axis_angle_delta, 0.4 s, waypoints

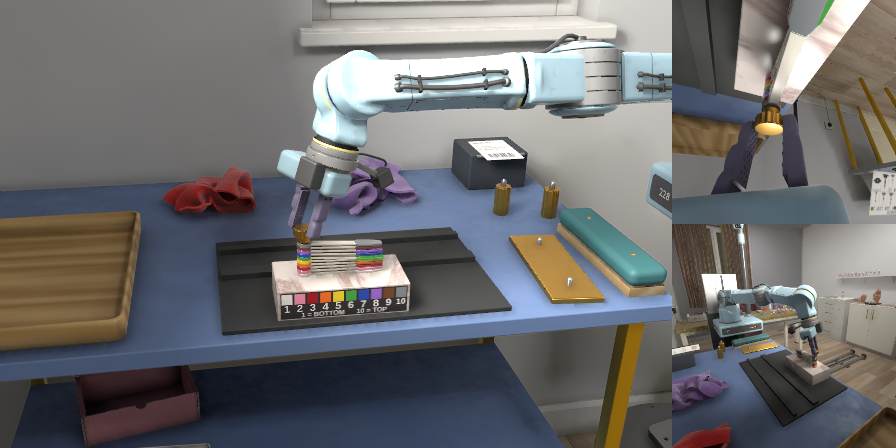R 835 145 130, 29 11 -95, -55 83 -8, 28. Camera 959 1059 547, -16 -90 -41, -99 17 1

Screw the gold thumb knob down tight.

position: -0.8 0.0 -0.1; rotation: -0.29 -0.01 0.96 24.4; gripper: 3.8
